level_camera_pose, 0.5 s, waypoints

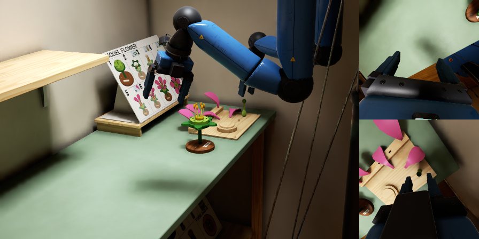R 250 557 1855, -16 96 25, 83 0 55, 40. L -59 387 1278, -32 94 11, 91 28 30, 94. Base. Camera 665, -1 34 94, 100 4 0
R562639714484596525583500555040 L485597570468594511591528530094 B500500500

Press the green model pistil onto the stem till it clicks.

R561650716483596524583501555040
